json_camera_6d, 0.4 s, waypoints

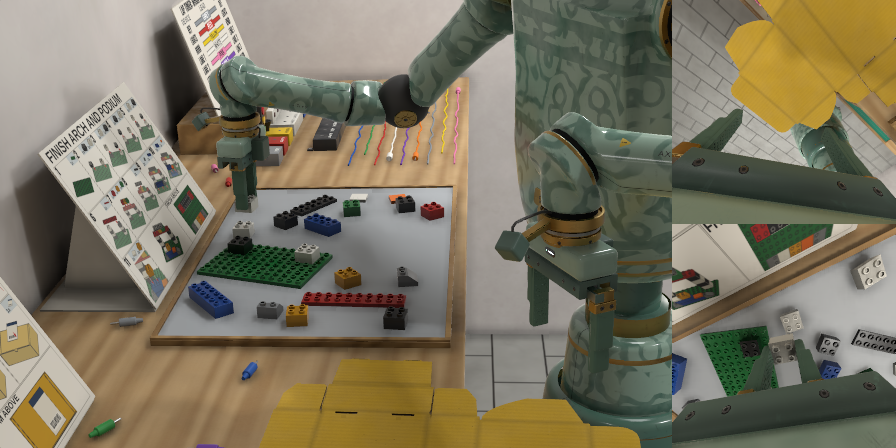R -157 -44 1864, 5 93 37, 31 -37 88, 31. L 256 124 1172, 6 93 37, -35 -33 88, 110. Base. Camera 736, -6 -93 -37
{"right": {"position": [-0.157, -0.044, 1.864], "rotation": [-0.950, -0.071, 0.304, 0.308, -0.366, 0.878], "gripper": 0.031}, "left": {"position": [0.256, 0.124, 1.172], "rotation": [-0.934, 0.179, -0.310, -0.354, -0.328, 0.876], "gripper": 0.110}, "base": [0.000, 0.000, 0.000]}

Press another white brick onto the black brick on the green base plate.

{"right": {"position": [-0.165, -0.011, 1.811], "rotation": [-0.919, -0.105, 0.381, 0.393, -0.351, 0.850], "gripper": 0.000}, "left": {"position": [0.256, 0.124, 1.172], "rotation": [-0.934, 0.179, -0.310, -0.354, -0.329, 0.876], "gripper": 0.110}, "base": [0.000, 0.000, 0.000]}
